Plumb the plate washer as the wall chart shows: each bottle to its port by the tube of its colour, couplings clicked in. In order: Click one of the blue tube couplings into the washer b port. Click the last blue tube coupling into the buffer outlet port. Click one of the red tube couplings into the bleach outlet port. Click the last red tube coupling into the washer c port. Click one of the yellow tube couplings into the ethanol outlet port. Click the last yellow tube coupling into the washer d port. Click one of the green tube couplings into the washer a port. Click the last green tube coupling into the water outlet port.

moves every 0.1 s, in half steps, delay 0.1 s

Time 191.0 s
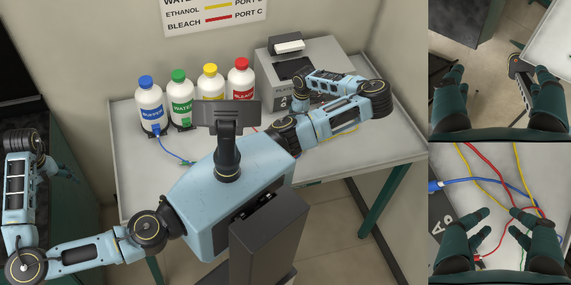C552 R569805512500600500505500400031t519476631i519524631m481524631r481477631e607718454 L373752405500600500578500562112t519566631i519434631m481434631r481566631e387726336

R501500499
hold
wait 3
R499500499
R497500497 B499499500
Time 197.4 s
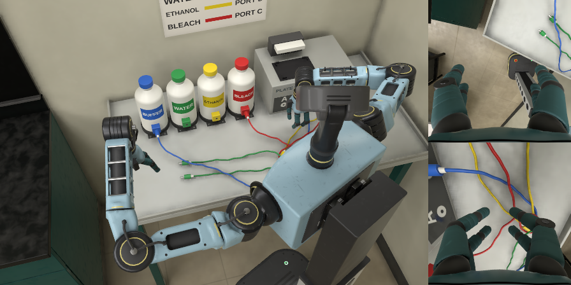C552 R569809512500600500535500406031t519476631i519524631m481524631r481477631e643741496 L432752414500600500578500562112t519566631i519434631m481434631r481566631e446726345

R500546500501422501500
R501542499501432501500
R501532499501452501500
R501520499501470499500
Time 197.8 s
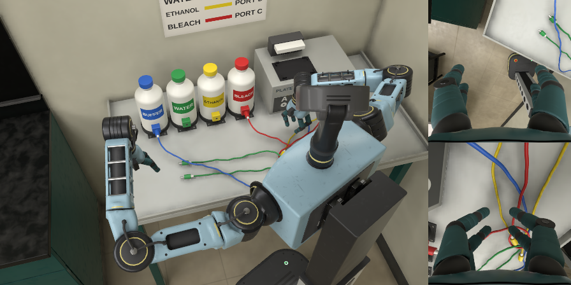C552 R569815512500600499568500427031t519476631i519524631m481524631r481477631e642743496 L432752414500600500578500562112t519566631i519434631m481434631r481566631e446726345

hold
R501504499
hold
hold
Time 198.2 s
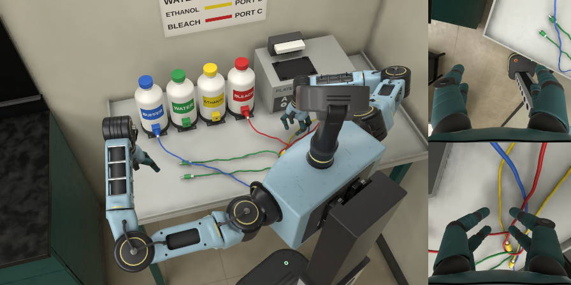C552 R569818512501600500577500436031t519476631i519524631m481524631r481477631e642744496 L432752414500600500578500562112t519566631i519434631m481434631r481566631e446726345

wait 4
R503498500
hold
hold
hold
R500530497500498503500t500505500i500496500m500495500r500505500
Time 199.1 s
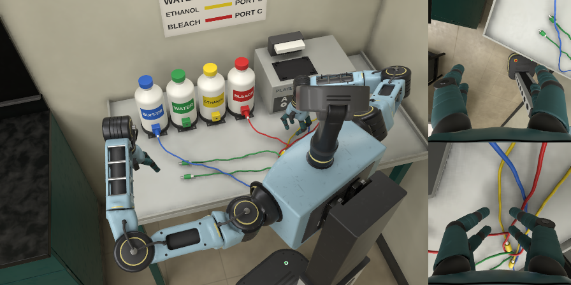C552 R569818512500600500577500436031t519476631i519524631m481524631r481477631e642744496 L432752414500600500578500562112t519566631i519434631m481434631r481566631e446726345

R500558497
R500566497t500505500i500496500m500495500r500505500
R500552497t500505500i500496500m500495500r500505500
R501528499t500505500i500496500m500495500r500505500
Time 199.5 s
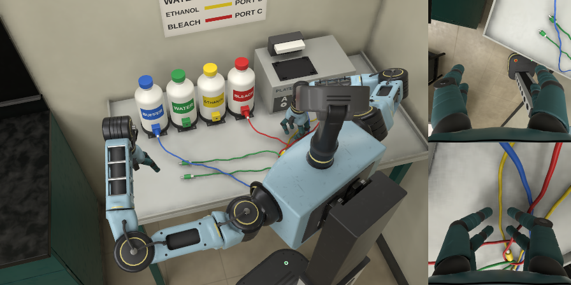C552 R569827512500600500578500437021t519482631i519519631m481518631r481482631e640747497 L432752414500600500578500562112t519566631i519434631m481434631r481566631e446726345

Rt500505500i500496500m500495500r500505500
R503504497t500505500i500496500m500495500r500505500
Rt500505500i500496500m500495500r500505500
Rt500505500i500496500m500495500r500505500
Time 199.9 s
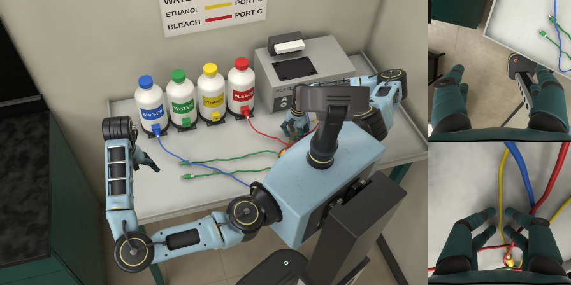C552 R569828512499600500578501437012t519487631i519516631m481514631r481487631e640747497 L432752414500600500578500562112t519566631i519434631m481434631r481566631e446726344

Rt500505500i500496500m500495500r500505500
Rt500505500i500496500m500495500r500505500
Rt500505500i500496500m500495500r500505500
Rt500505500i500501500m500495500r500505500
